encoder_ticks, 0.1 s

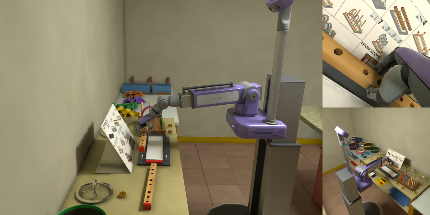R joints -7 84 45 -9 -48 12, 681 70 954, 0 -3 -100, 100 -3 0, 27, tips 15 26 122, 24 68 123, 6 68 123, -8 28 65, -17 31 57. Torso joints 707. Base. Camera 635 1810 1659, -3 -96 -29, -100 3 2
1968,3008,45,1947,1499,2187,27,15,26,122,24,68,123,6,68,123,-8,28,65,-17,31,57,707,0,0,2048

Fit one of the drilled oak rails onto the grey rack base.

1978,2984,46,1946,1523,2179,12,17,46,115,23,59,121,5,56,119,-8,28,64,-17,31,57,707,0,0,2048
